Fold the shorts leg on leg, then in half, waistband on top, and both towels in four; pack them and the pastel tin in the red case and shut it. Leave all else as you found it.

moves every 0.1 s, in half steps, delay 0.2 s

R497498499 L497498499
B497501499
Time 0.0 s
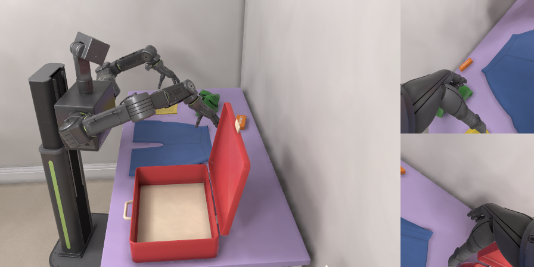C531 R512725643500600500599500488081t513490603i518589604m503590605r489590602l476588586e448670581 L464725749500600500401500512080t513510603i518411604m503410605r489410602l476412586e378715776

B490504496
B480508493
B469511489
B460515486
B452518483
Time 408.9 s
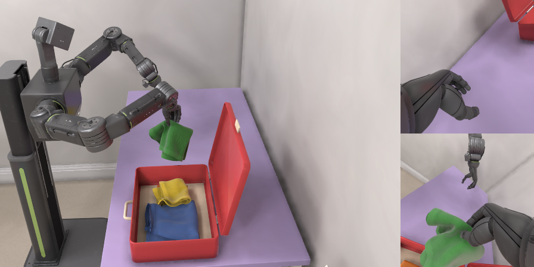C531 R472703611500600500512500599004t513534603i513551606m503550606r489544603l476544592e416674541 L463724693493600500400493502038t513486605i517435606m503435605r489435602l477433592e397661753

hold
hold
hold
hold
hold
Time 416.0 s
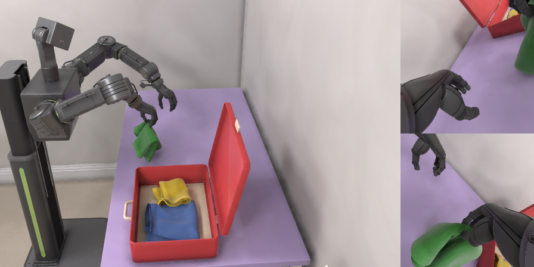C531 R447728657500600500598500518002t512534603i522548606m503550605r489543603l476543592e427653583 L463735709500600500411500546039t513487605i517435606m503434605r489434602l477432592e385676765

hold
hold
hold
hold
hold
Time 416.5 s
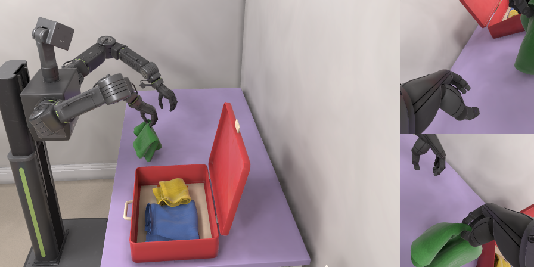C531 R447728657500600500598500518002t512534603i522548606m503550605r489543603l476543592e427653583 L463735709500600500411500546039t513487605i517435606m503434605r489434602l477432592e385676765

hold
hold
hold
hold
hold
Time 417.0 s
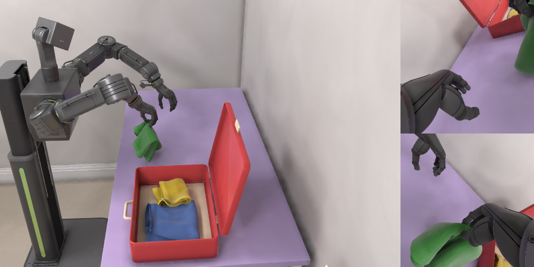C531 R447728657500600500598500518002t512534603i522548606m503550605r489543603l476543592e427653583 L463735709500600500411500546039t513487605i517435606m503434605r489434602l477432592e385676765

hold
R500504496498502501500
R504508494499504503500
R507514491499506503500
R511518489500506504500
R512520487500506504500
R516522485500508504500
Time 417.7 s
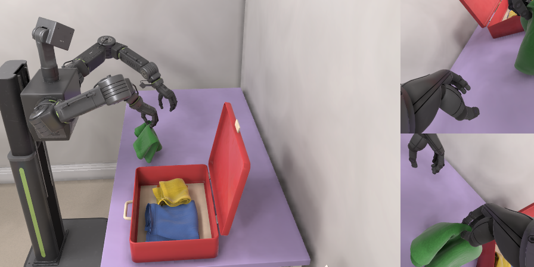C531 R448730656499600499599501516002t512534603i522548606m503550605r489543603l476543592e427654583 L463735709500600500411500546039t513487605i517435606m503434605r489434602l477432592e385676765

R518522484500508504500i495482492
R522522485499508503500
R526524483499508503500
R529524480499508503500t507527485
R532526479501508502500
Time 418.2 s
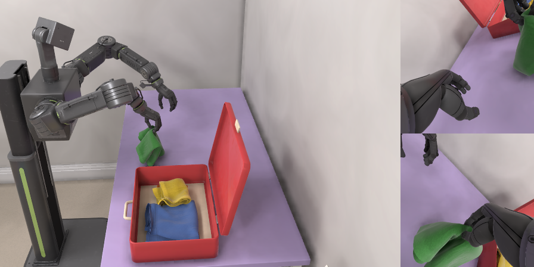C531 R452735653496600499599504511002t509534603i515549606m502549605r489543603l476543592e429658582 L463735709500600500411500546039t513487605i517435606m503434605r489434602l477432592e385676765

R535526480501508502500i501481492e507518495
R539526480501508502500
R540526482499508503500m501489495
R541528484499506503500t506528485
R542530486501506502500
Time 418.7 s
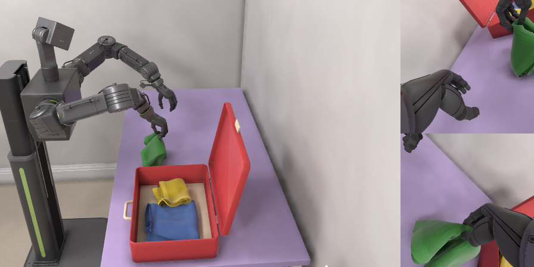C531 R459740650494600499600506505002t511534603i520548606m503550605r489543603l476543592e430662581 L463735709500600500411500546039t513487605i517435606m503434605r489434602l477432592e385676765

R542530488501506502500
R543528489
R544528491500504500500
R544528491500504500500e509526512
R542528492500506500500e508524514
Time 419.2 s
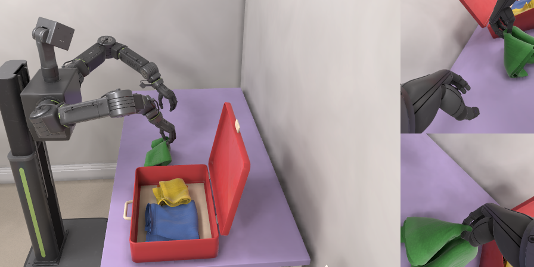C531 R468746648492600499600508502002t511534603i520548606m502549605r489543603l476543592e432667581 L463735709500600500411500546039t513487605i517435606m503434605r489434602l477432592e385676765

R539528495
R537528496500504500500e510538509
R534528499e510548503
R532528498
R530528499
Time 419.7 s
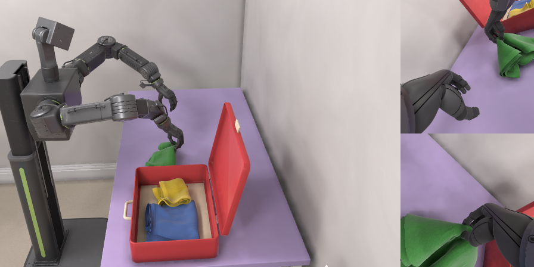C531 R477752647491600499600509499002t511534603i520548606m502549605r489543603l476543592e434673583 L463735709500600500411500546039t513487605i517435606m503434605r489434602l477432592e385676765

R526524500
R522522502e506536509
R520522503e504538505
R518520502e504540505
R516518502
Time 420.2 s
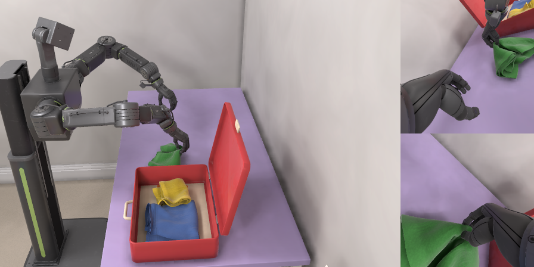C531 R482758648491600499600509499002t511534603i520548606m502549605r489543603l476543592e435681584 L463735709500600500411500546039t513487605i517435606m503434605r489434602l477432592e385676765

R512514502
R506508500
R502504499
hold
hold
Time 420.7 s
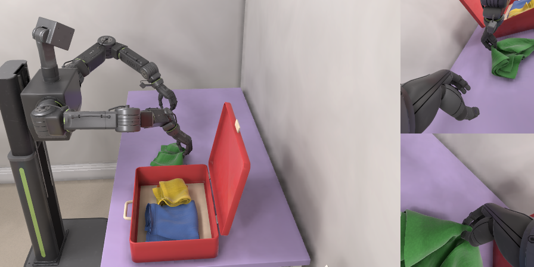C531 R485761648491600499600509499002t511534603i520548606m502549605r489543603l476543592e435685585 L463735709500600500411500546039t513487605i517435606m503434605r489434602l477432592e385676765

hold
R506510498502508499500
R512520497502516499500
R516528496502524499500
R515530494501526497500
R512524493500520496500
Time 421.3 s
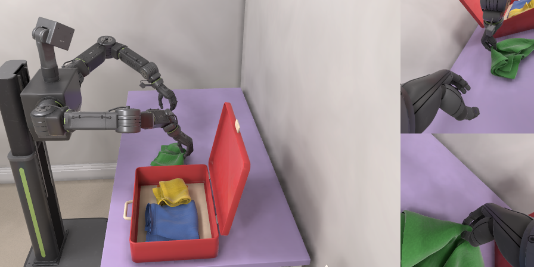C531 R487763648491600501599509492002t511534603i520548606m502549605r489543603l476543592e436687587 L463735709500600500411500546039t513487605i517435606m503434605r489434602l477432592e385676765

R510518494t506528485
R509510494t505521490i497487494m502492496r500501500l500502500
R509504496t503507498i497495498m501497499r500504500l500504500
R507500497t502492501i498506499m501505499r500509499l500513500
R507498497t502495501i498502499m500500499r500506499l501505500
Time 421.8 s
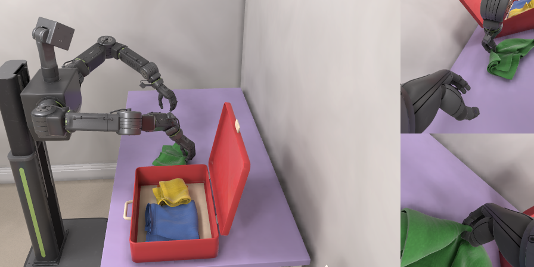C531 R489767648493600501598507484003t511534603i520548606m503550606r489545603l476545592e436690589 L463735709500600500411500546039t513487605i517435606m503434605r489434602l477432592e385676765

R507498497t503489501i498506499m500504499r501509499l500507500
R507498497t502493501i499504500m500502500r500504500l500503500
R507498497t501489500i499508500m500507500r500508500l500509500
R509496496t500497500i500502500m500503500r500503501l500505500
R514494497t499496500i500505500m500506500r500506500l500507500
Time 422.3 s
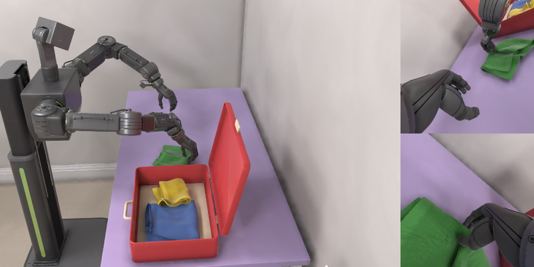C531 R491767647493600501598507484022t513521605i517556605m503556605r489556602l477556592e436691590 L463735709500600500411500546039t513487605i517435606m503434605r489434602l477432592e385676765

R518492497t499499500i501502500m500503500r500503500l500503500
R522486496t499497500i500504500m500504500r500504500l500504500
R524480495t500498500i500502500
R520468492500492500500t500497500i500503500m500503500r500503500l500503500e499482498
R517456489500484500500
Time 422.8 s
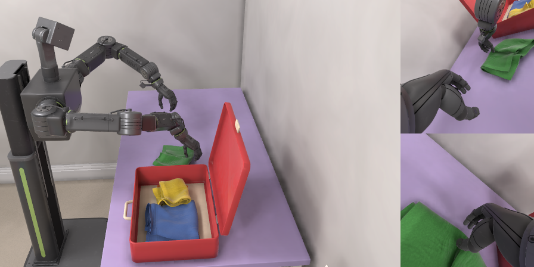C531 R495765647493600501598507483032t512517605i517562605m503562605r489562602l477564592e436691591 L463735709500600500411500546039t513487605i517435606m503434605r489434602l477432592e385676765

R508442482500474500500t500498500i500502500m500502500r500502500l500502500
R497432477500470500500t500498500i500502500r500502500
R489442477502472499500m500501500
R480456478502478499500m500501500l500501499
R474464474501480502500
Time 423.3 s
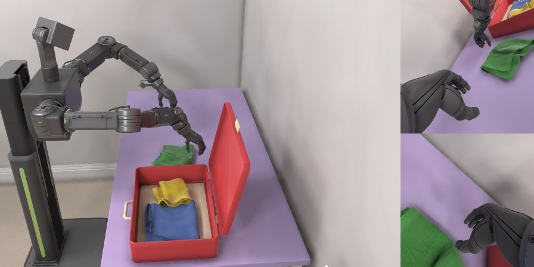C531 R497755644493600500600507499038t512514605i518565605m503564605r489565602l477566592e435684584 L463735709500600500411500546039t513487605i517435606m503434605r489434602l477432592e385676765

R469466469501480502500t500499500i500501500m500501500r500501500l500502500
R464464465499478503500
R461462462501476502500t500499500i500501500m500501500r500501500e483466440
R463460461501474502500e482468443
R464462463501476502500t500499500i500501500r500501500
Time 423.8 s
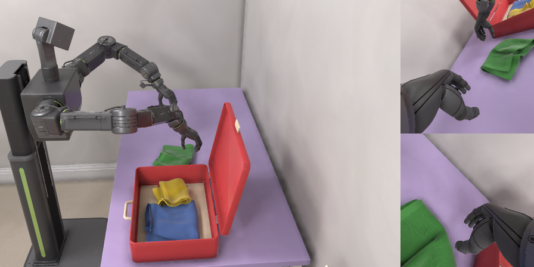C531 R491748638493600499599507514040t512513605i518566605m503566605r489566602l476568592e433679573 L463735709500600500411500546039t513487605i517435606m503434605r489434602l477432592e385676765

R469468469499480503500
R475474475499484503500
R483484483
R490490491500494500500
R494496496
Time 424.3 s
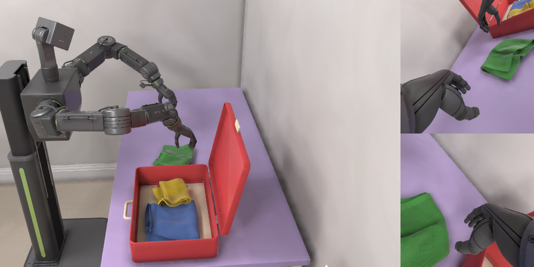C531 R486742632492600498596509527041t512512605i518566605m503566605r489567602l476568592e430674564 L463735709500600500411500546039t513487605i517435606m503434605r489434602l477432592e385676765

hold
hold
R497500499501502502500 L509498486498500501500
R497502499501506502500 L521498472499500503500r500499500
R497504499503508501500 L534500456
R497506497503510501500 L543502446500500504500
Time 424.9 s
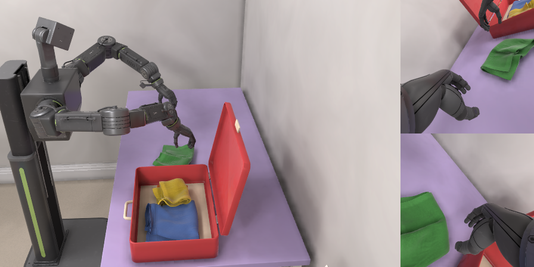C531 R485741632491600498596509528041t512512605i518567605m503566605r489567602l476568592e429674563 L464735708500600500411500546039t513487605i517435606m503434605r489434602l477432592e387675764

R495508498503512501500 L550506437500500504500e578482448
R495510498503514501500 L556508429500500504500t500501500m500499500l500499500e582482440
R494516500504516500500 L560512424500500504500e585490432
R494520500505516502500 L562516422500500506500e585498426
R496524500505518502500 L560522423498500507500e581506423
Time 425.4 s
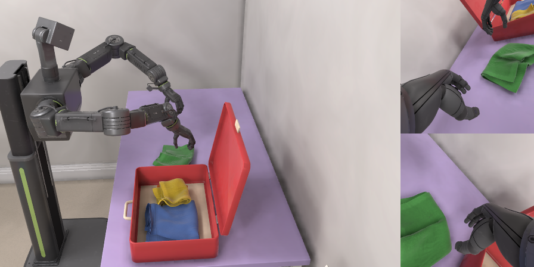C531 R485743632490600500597509520041t512512605i518567605m503566605r489567602l476568592e430675564 L474737697496600500411497546040t513487605i517434606m503434605r489434602l477432592e401672754

R495526498505518502500 L558528423498500507500i500499500e574510421
R495528498505518502500 L553532427498500505500
R496530500505518502500 L546536430498500505500
R497534499503514503500 L540538437500500504500
R497536499503512501500 L532542444500500506500
